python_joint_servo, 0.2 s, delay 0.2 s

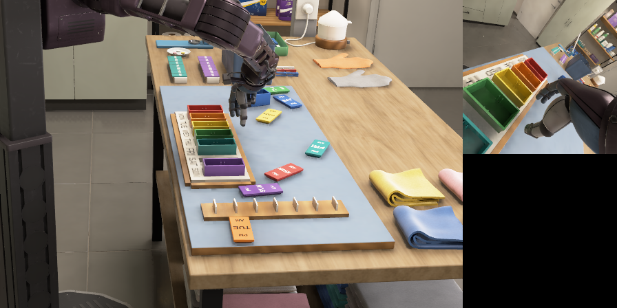R joints 89 80 -120 112 112 -34 -57, 374 -263 90, 0 0 -100, 38 92 0, 49, tips 12 8 105, 20 70 106, 6 71 105, -8 34 55, -18 32 50. Torso joints 745. Base. Camera -761 -1602 773, 58 70 -41, 78 -62 5
arm.servo_j([1.551, 1.396, -2.096, 1.951, 1.954, -0.595, -0.995])
arm.gripper.move(0.049)
arm.move_thumb(0.012, 0.008, 0.105)
arm.move_index(0.020, 0.070, 0.106)
arm.move_middle(0.006, 0.071, 0.105)
arm.move_ring(-0.008, 0.034, 0.055)
arm.move_little(-0.018, 0.032, 0.050)
torso.move(0.745)
base.move(0.000, 0.000, 0.000)

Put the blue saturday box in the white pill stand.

arm.servo_j([1.568, 1.044, -2.096, 1.758, 2.040, -0.543, -0.927])
arm.move_middle(0.006, 0.070, 0.105)
arm.move_little(-0.017, 0.032, 0.050)
